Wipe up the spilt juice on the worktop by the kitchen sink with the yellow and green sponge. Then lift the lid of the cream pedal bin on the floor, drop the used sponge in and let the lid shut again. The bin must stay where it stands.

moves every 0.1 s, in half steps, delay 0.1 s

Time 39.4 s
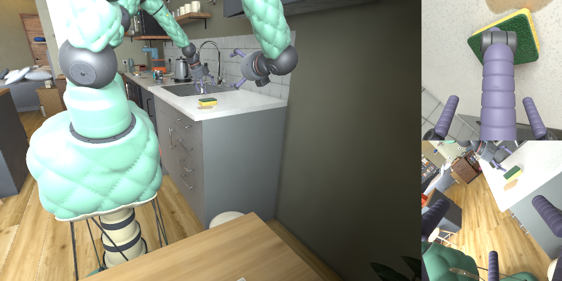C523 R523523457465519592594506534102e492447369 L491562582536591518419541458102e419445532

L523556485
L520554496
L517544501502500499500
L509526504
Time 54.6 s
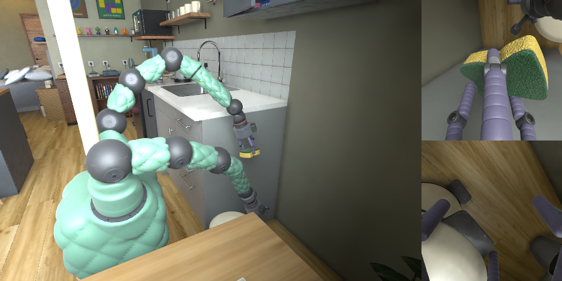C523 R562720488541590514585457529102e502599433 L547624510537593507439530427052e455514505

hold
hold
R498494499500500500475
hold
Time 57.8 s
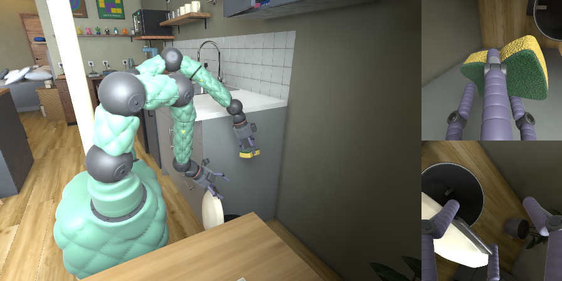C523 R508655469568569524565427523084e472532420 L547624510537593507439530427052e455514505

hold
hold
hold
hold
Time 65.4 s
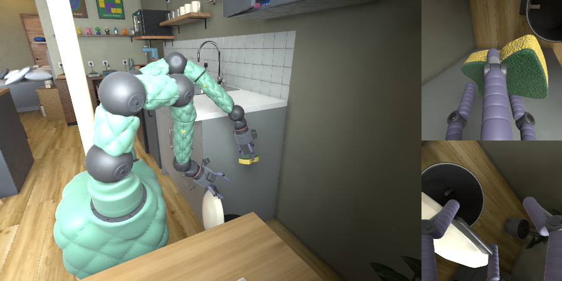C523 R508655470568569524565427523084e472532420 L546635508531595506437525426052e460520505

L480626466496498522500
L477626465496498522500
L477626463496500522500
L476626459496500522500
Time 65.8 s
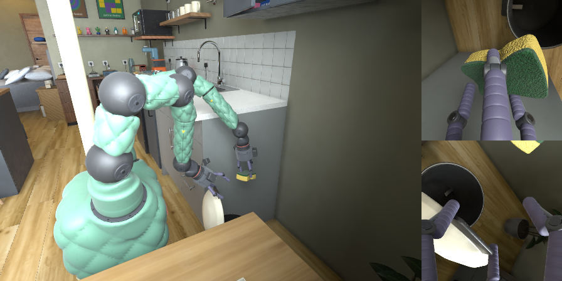C523 R508655470568569524565428523084e472532420 L543657502518598504435515426052e470535503

L475624457495500520500
L473622458497500520500
L474614460497500518500
L474606460497500518500
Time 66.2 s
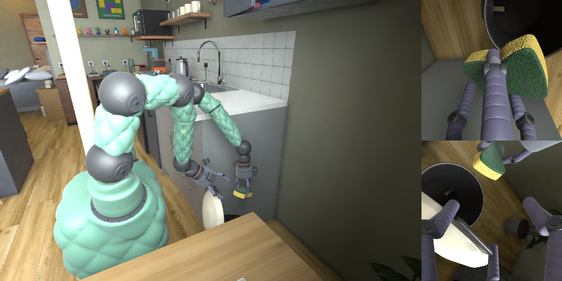C523 R508655470568569524565428523084e472532420 L540679496506600501434505425052e478552500

L479594462498500515500
L480582466498500513500
L484566473499500511500
L486550479
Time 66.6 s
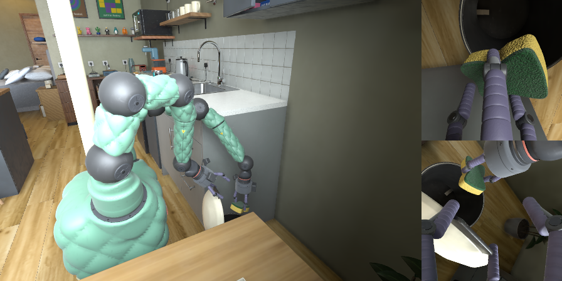C523 R508655470568569524565428523084e472532420 L536696489496600499434497425052e482568496

L492528488
L494510493501500502500
L498500499
L498496499500500500500
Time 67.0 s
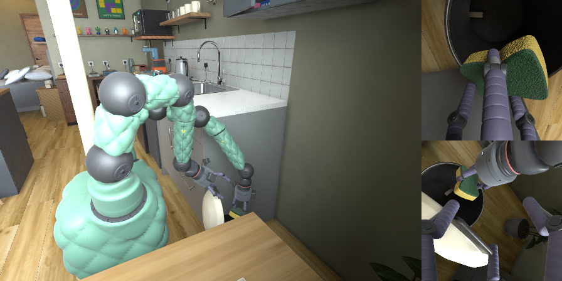C523 R508655470568569524565428523084e472532420 L534703487492600499434494425052e483575494

L500496500
hold
hold
hold
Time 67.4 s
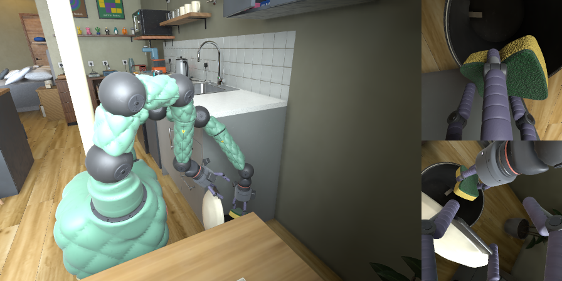C523 R508655470568569524565428523084e472532420 L534703487492600499434494425052e483575494

hold
hold
hold
hold
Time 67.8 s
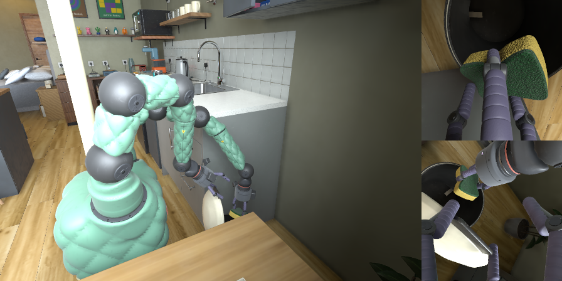C523 R509655470568569524565428523084e472532420 L534703487492600499434494425052e483575494

hold
hold
hold
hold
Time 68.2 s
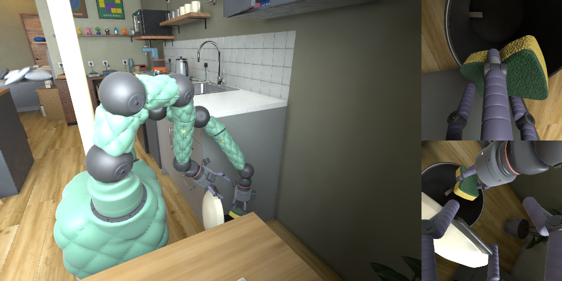C523 R509655470568569524565428523084e472532420 L534703487492600499434494425052e483575494

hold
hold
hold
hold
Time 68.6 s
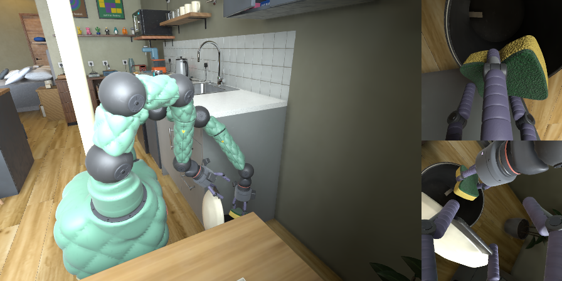C523 R509655470568569524565428523084e472532420 L534703487492600499434494425052e483575494

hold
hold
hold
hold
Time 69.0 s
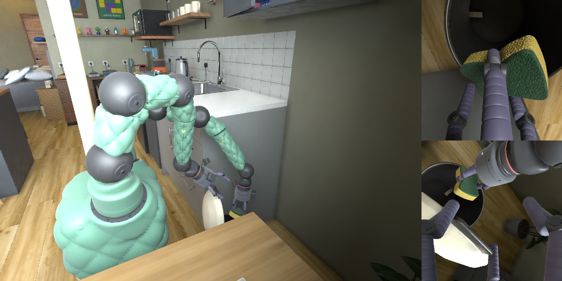C523 R509655470568569524565428523084e472532420 L534703487492600499434494425052e483575494

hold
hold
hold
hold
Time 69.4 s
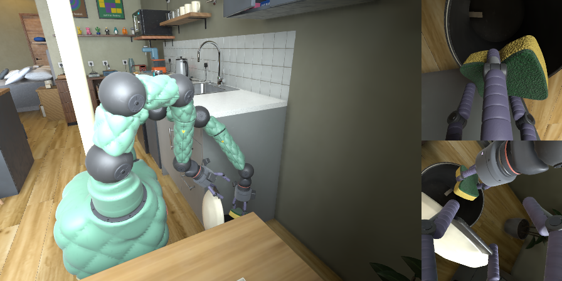C523 R509655470568569524565428523084e472532420 L534703487492600499434494425052e483575494

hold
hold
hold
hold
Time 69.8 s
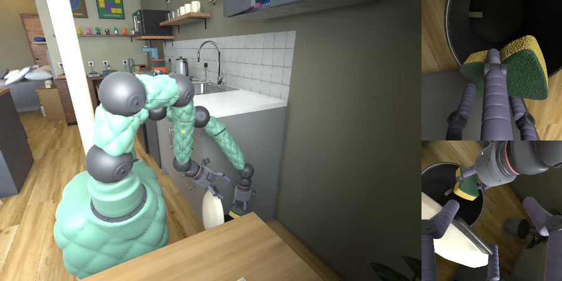C523 R509655470568569524565427523084e472532420 L534703487492600499434494425052e483575494

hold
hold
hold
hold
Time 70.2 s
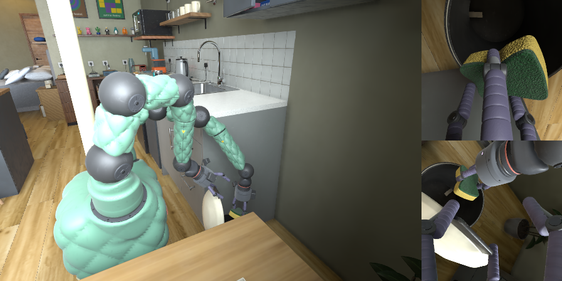C523 R509655470568569524565427523084e472532420 L534703487492600499434494425052e483575494

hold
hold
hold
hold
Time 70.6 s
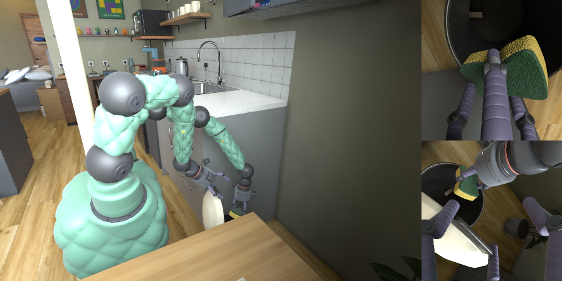C523 R509655470568569524565427523084e472532420 L534703487492600499434494425052e483575494

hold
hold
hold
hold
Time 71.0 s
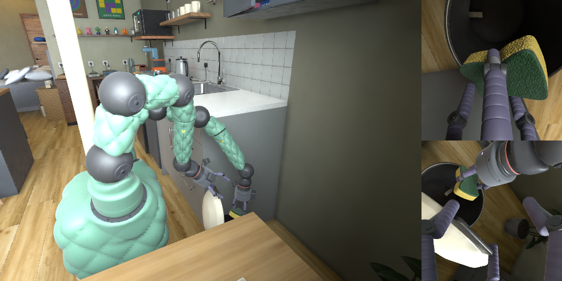C523 R509655470568569524565427523084e472532420 L534703487492600499434494425052e483575494

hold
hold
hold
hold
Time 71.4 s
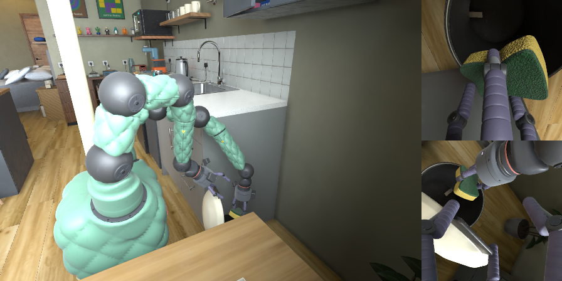C523 R509655470568569524565427523084e472532420 L534703487492600499434494425052e483575494

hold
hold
L499496498500500500540
L499496498500500500540
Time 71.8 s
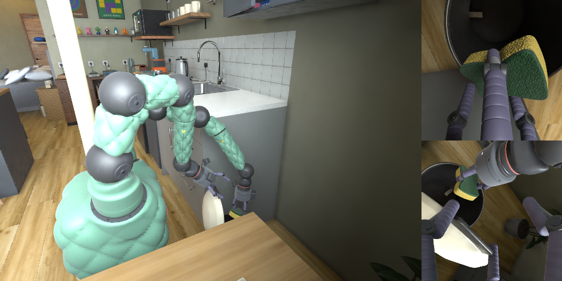C523 R509655470568569524565427523084e472532420 L534703487492600499434494425052e483575494

L498496499500500500540
L498496499500500500540
L498496501500500500540
L500496500500500500539
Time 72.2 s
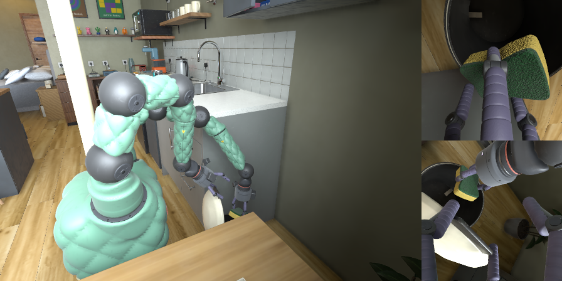C523 R509655470568569524565427523084e472532420 L534703487492600499434494425063e483575494

hold
hold
hold
hold
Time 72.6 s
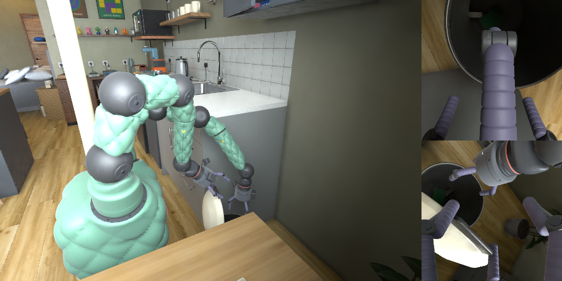C523 R509655470568569524565427523084e472532420 L534703487492600499434494425102e483575494

hold
hold
hold
L501484504499500498500
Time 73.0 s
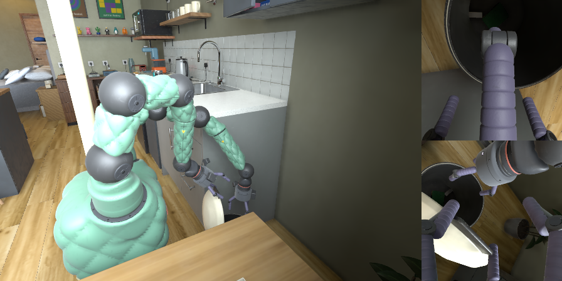C523 R509655470568569524565427523084e472532420 L534703487492600499434494425102e483575494

L506464513500500494500
L515430525501500489500
L521400536502500485500
R509494502501502502500 L527378542503500480500
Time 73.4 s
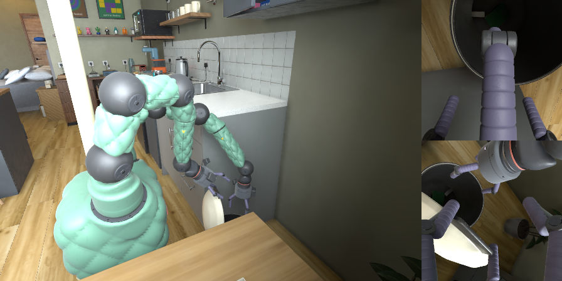C523 R509655470568569524565427523084e472532420 L535699489495600499434496425102e482570496

R525498507499502504500 L525368545505500480500
R548502515498504507500 L525362545504500478500
R564508521498504507500 L525360543504500478500
R576514524498504507500 L524358541504500478500
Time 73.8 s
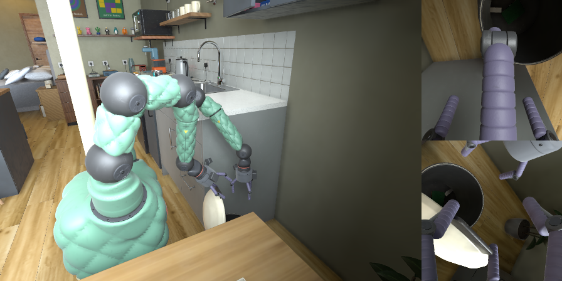C523 R512655471567570524567429523084e474533420 L540678496507600501434505425102e477551501

R577522524498502507500 L524356539504500478500
R576528524498502509500 L521356538504500476500
R573532523496502509500 L519356536504500476500
R571536523496502509500 L516358533506500477500
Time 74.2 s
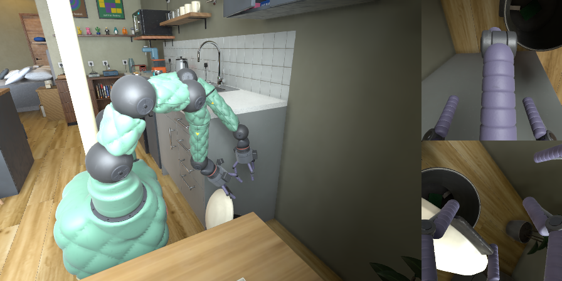C523 R525660475564574522570433524084e482537421 L544654503520598503435516426102e469533504

R571540521498500507500 L515364529506500477500
R561538518498500507500 L510384522505500482500
R549532513 L507410517502500485500
R531520508499500502500 L503442510
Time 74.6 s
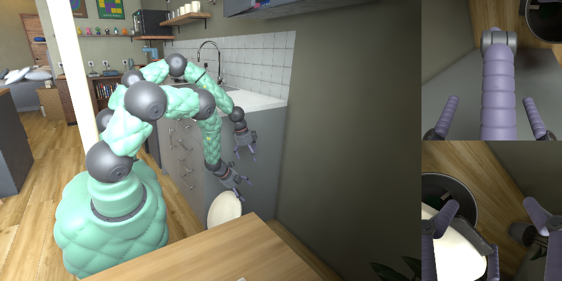C523 R537667479560578520574437524085e489545423 L547631509534594506438527426102e458518505

hold
hold
R500496500500498500500
hold
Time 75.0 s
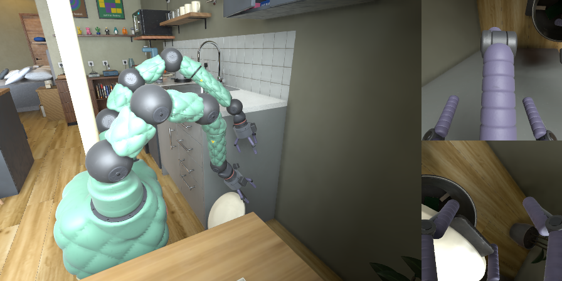C523 R541670480558579519575439524084e491548424 L547624510537593506439529426102e455515505

L499496498
R499494498
hold
hold
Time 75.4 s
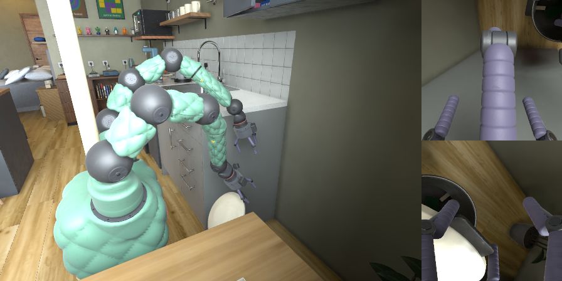C523 R541670481558579519575439524084e491548424 L547624510537593506439529426102e455515505

hold
hold
hold
hold
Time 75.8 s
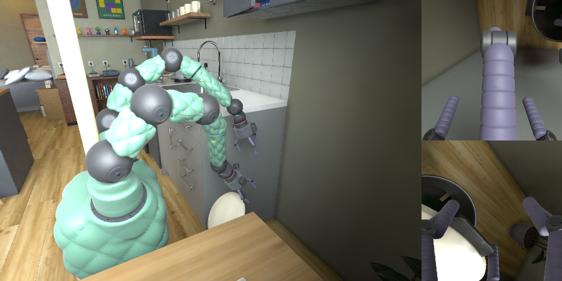C523 R541670480558579519575439524084e491548424 L547624510537593506439529426102e455515505

hold
hold
hold
hold
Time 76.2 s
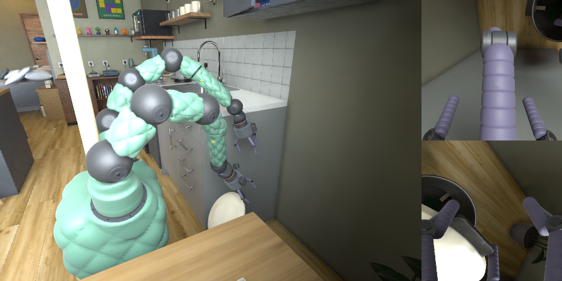C523 R541670480558579519575439524084e491548424 L547624510537593506439529426102e455515505

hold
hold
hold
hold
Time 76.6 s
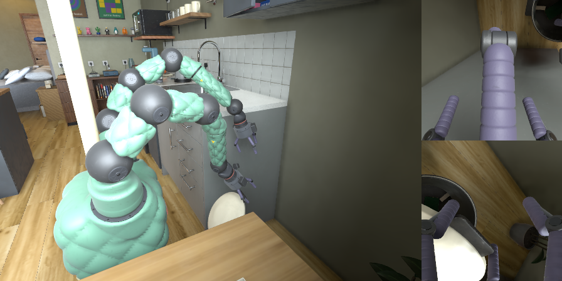C523 R541670480558579519575439524084e491548424 L547624510537593506439529426102e455515505

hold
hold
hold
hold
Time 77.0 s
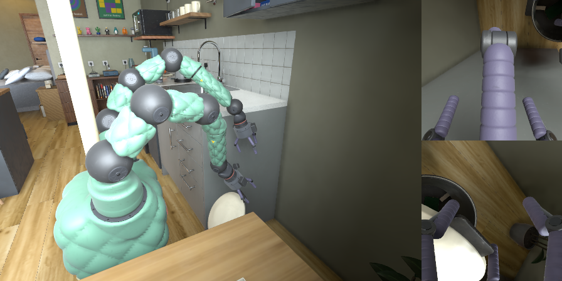C523 R541670480558579519575439524084e491548424 L547624510537593506439529426102e455515505

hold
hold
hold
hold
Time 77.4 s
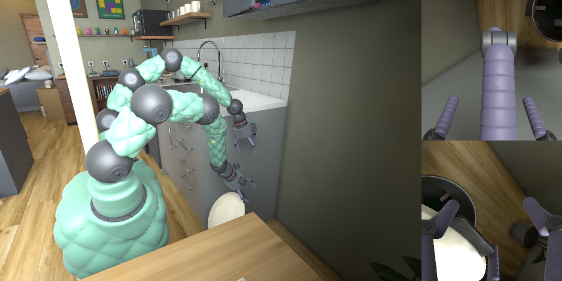C523 R541670480558579519575439524084e491548424 L547624510537593506439529426102e455515505

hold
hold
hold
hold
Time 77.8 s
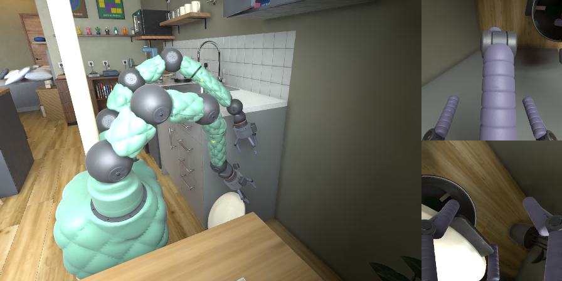C523 R541670480558579519575439524084e491548424 L547624510537593506439529426102e455515505

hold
R499494498500498500517
hold
hold
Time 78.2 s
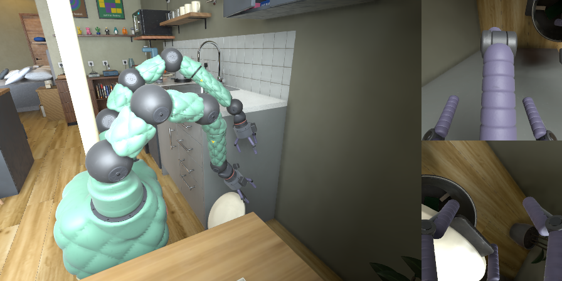C523 R541670480558579519575439524084e491548424 L547624510537593506439529426102e455515505

hold
hold
hold
hold
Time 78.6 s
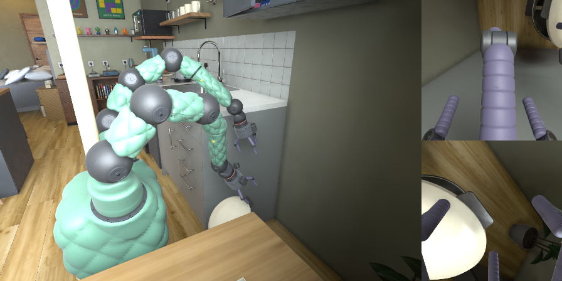C523 R541670480558579520575438524101e492548423 L547624510537593506439529426102e455515505

R489488497
R477470492
R466446489
R461426486
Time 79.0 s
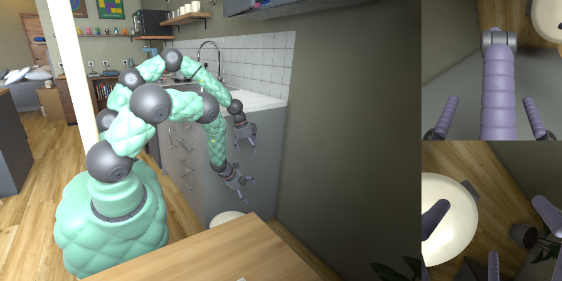C523 R540668480558579520575439525101e491546423 L547625510537593506439529426102e455515505

R465422487
R472430489
R483450492
hold
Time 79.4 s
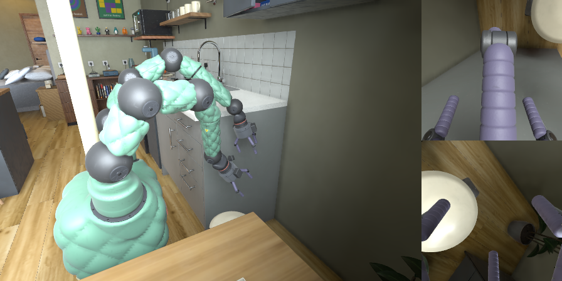C523 R534657478558579520575439525101e486535420 L547624510537593506439529426102e455515505

R498488499
hold
hold
hold
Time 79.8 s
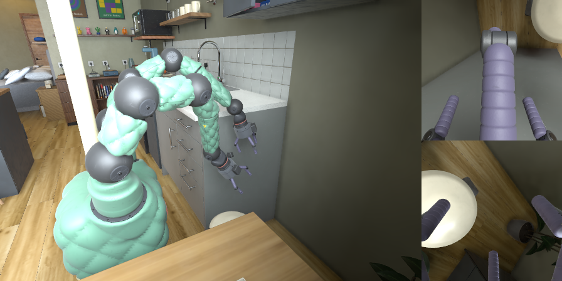C523 R533653478558579520575439525101e485532419 L547625510537593506439529426102e455515505

hold
hold
hold
hold
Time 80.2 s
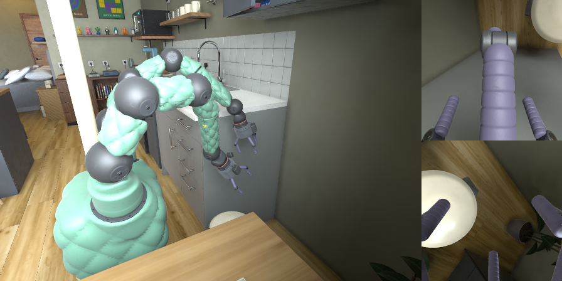C523 R533653478558579520575439525101e485532419 L547624510537593506439529426102e455515505

hold
hold
hold
hold
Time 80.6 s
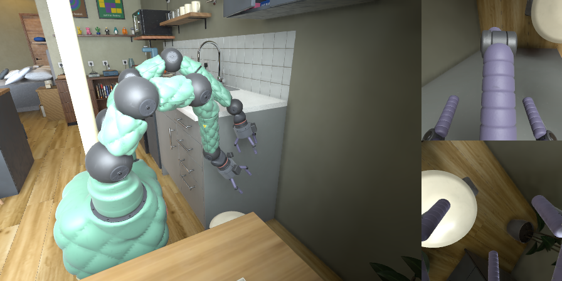C523 R533653478558579520575439525101e485532419 L547624510537593506439529426102e455515505

hold
hold
hold
hold
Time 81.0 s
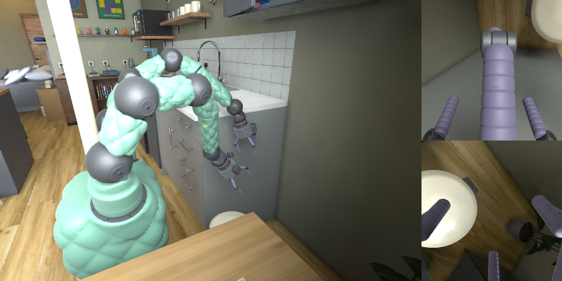C523 R533653478558579520575439525101e485532419 L547624510537593506439529426102e455515505

done
